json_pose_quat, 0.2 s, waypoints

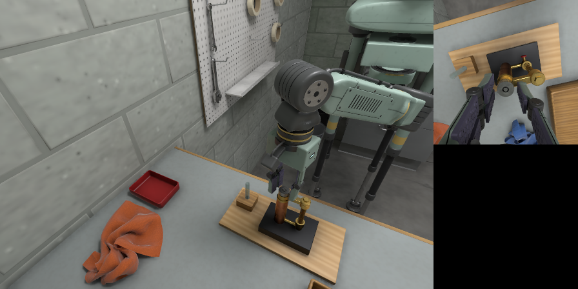R 848 -159 162, 0 0 -100, 24 97 0, 34. Base. Camera 1203 -82 559, -64 -47 -61, -54 84 -7
{"arm": {"position": [0.848, -0.159, 0.162], "rotation": [0.000, -0.122, -0.993, 0.000], "gripper": 0.034}, "base": [0.000, 0.000, 0.000]}

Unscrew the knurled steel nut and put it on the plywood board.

{"arm": {"gripper": 0.000}}
